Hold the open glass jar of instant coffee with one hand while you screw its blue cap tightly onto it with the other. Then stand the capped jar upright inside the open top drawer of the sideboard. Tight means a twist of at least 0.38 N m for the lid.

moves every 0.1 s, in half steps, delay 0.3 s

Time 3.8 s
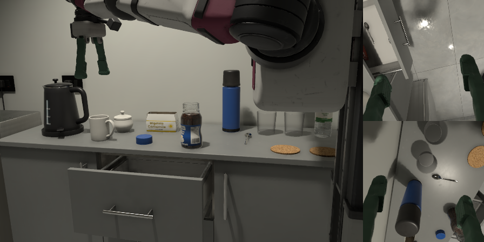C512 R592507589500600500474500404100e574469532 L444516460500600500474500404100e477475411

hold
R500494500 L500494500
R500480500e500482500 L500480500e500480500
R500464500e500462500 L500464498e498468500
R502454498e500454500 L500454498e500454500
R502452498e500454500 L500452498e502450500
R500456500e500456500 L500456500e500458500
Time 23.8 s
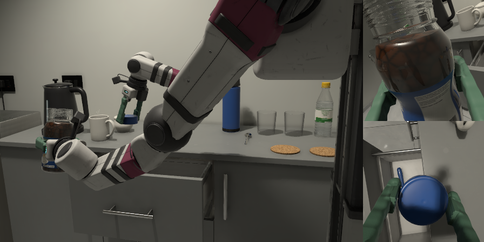C512 R450560536468593515558507582064e521526502 L417559462450508586586518548078e495533390

R462446416496488504500
R464448414496488504500
R466452412496490504500
R466454410496492502500
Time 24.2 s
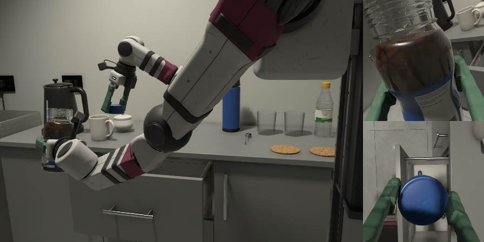C512 R441547518463593509549511586064e514525495 L417559462450509586586518548078e495533390

R469458409496492502500
R469460409496492502500
R471462409496492504500
R471466407496492504500
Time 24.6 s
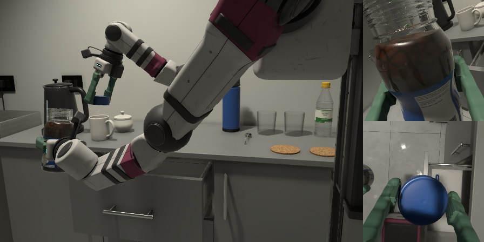C512 R434537499461592504543514589064e505521484 L417559462450509586586518548078e495533390

R471474405496492502500
R470488413
R471504423
R477512442
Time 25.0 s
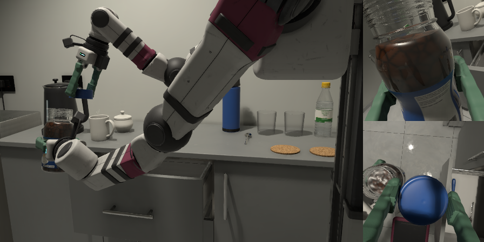C512 R427530479460591499537518591064e498516471 L417559462450509586586518548078e495533390

R486510460
R494506479
hold
hold
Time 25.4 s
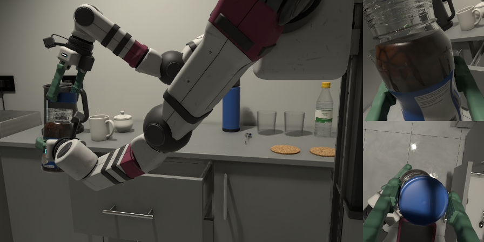C512 R421531463460592498536518592064e495511459 L417559461450508586586518548078e495533390

hold
hold
hold
R502502500
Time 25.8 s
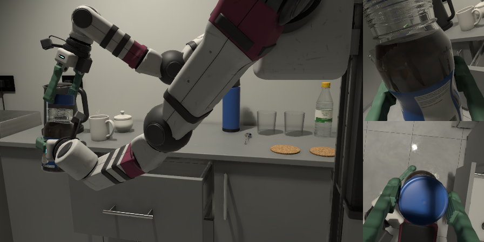C512 R420531462460591498536518591064e496511457 L417559462451509586586518548078e495533390

R502506502
R500508502
R500510502
R502510500
R502510498
